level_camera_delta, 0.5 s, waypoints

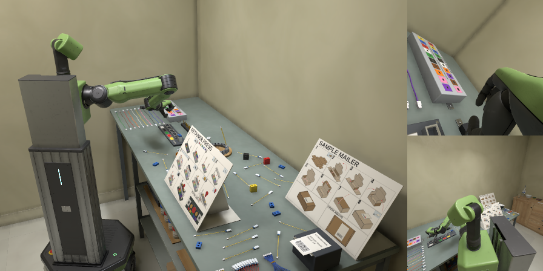R -229 811 2166, 33 88 34, 36 -45 81, 10, tips 17 29 107, 18 65 108, 6 44 74, -10 40 66. Base. Camera 913, 0 41 91, 100 1 0

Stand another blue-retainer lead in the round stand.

R436517490497488521501t500499500i500500501m500500500r500500500 B500500500
